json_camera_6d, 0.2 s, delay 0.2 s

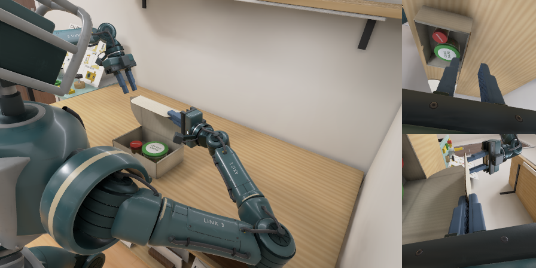R -93 -60 870, -68 -43 60, 2 -82 -57, 3. L -267 -169 1016, 34 92 21, 58 -38 72, 30. Base. Camera 597, 8 -86 -51
{"right": {"position": [-0.093, -0.060, 0.870], "rotation": [-0.734, 0.379, -0.564, 0.016, -0.820, -0.572], "gripper": 0.003}, "left": {"position": [-0.267, -0.169, 1.016], "rotation": [-0.745, 0.122, 0.656, 0.577, -0.376, 0.725], "gripper": 0.030}, "base": [0.000, 0.000, 0.000]}

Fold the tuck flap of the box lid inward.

{"right": {"position": [-0.093, -0.046, 0.883], "rotation": [-0.682, 0.678, -0.273, -0.239, -0.560, -0.794], "gripper": 0.043}, "left": {"position": [-0.267, -0.169, 1.016], "rotation": [-0.745, 0.122, 0.656, 0.577, -0.376, 0.725], "gripper": 0.030}, "base": [0.000, 0.000, 0.000]}
